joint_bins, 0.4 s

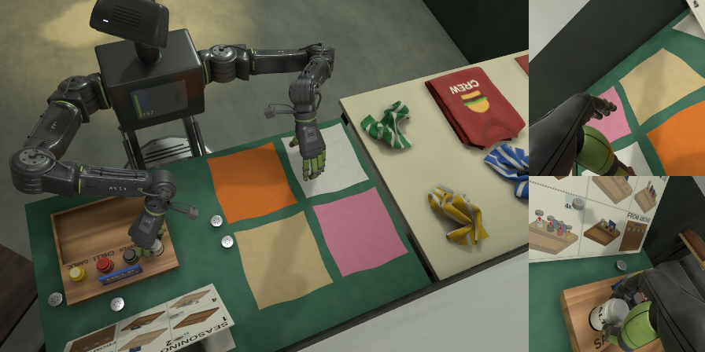R joints 113 26 -110 105 77 -97 125, 495 -144 89, 0 0 -100, 64 -77 0, 32, tips 16 24 124, 23 72 126, 6 70 125, -10 43 56, -22 42 51. L joints 102 76 -70 118 82 -89 41, 430 330 206, 0 0 -100, -100 0 0, 96, tips 15 12 123, 21 -106 124, 4 -106 125, -13 -107 122, -28 -104 102. Torso joints 285. Base. Camera 862 -83 1216, -37 26 -89, 37 92 11

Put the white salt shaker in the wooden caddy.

125 128 127 129 126 129 130 46 127 127 129 128 128 128 128 129 128 128 128 128 128 128 128 128 128 128 128 128 128 128 255 128 128 128 128 128 128 128 128 128 128 128 128 128 128 128 128 128 128 128
